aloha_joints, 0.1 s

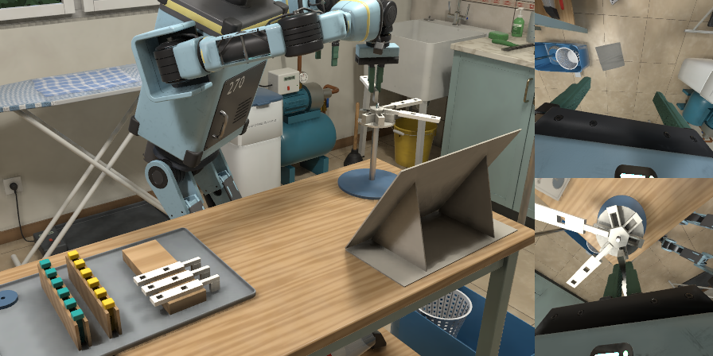R joints 126 -5 -93 70 -74 90 134, 473 96 287, 0 2 -100, -86 -51 -1, 9. L joints 112 129 -80 133 -83 99 -126, 162 539 239, 0 0 -100, -77 64 0, 110. Torso joints 458. Base. Camera 911 -1512 770, -39 82 -42, 90 43 0
[1.952, 2.259, -1.398, 2.313, -1.453, 1.726, -2.207, 1.00, 2.191, -0.079, -1.626, 1.230, -1.291, 1.574, 2.337, 0.08, 0.458, 0.000, 0.000, 0.000]

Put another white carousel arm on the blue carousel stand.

[1.952, 2.259, -1.398, 2.313, -1.453, 1.726, -2.207, 1.00, 2.188, -0.076, -1.629, 1.235, -1.293, 1.571, 2.339, 0.00, 0.458, 0.000, 0.000, 0.000]
